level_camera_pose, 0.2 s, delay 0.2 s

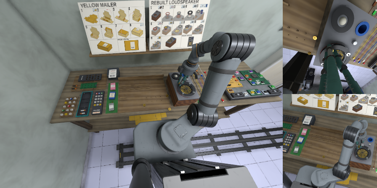R 327 622 493, 0 100 -1, 35 1 94, 23. Base. Camera 1614, 0 85 53, 100 0 0
R582656373500600499535501594023 B500500500

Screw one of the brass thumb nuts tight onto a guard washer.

R581656374500600499563501578013
